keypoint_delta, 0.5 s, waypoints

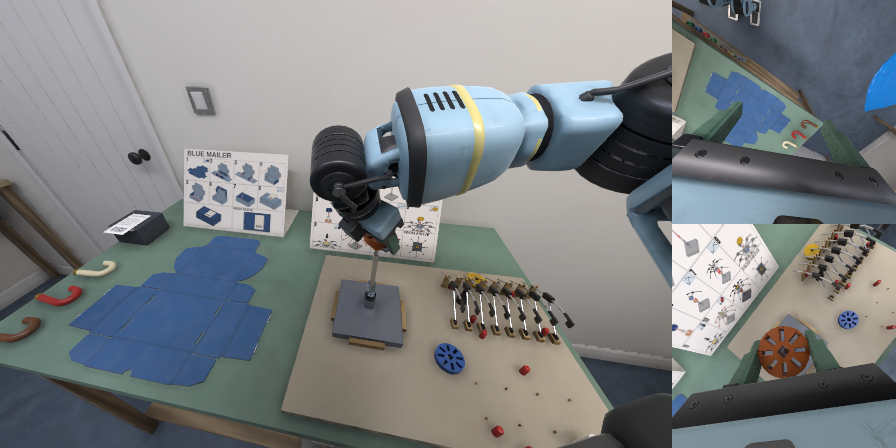R 87 281 340, 41 85 33, 64 0 -77, 57. L -513 64 76, 0 100 0, -98 0 -21, 110. Base. Head -12 36. Camera 1356, 0 59 81, 100 0 0

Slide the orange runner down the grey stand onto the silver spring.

R499532500507500492494500507 L500500500
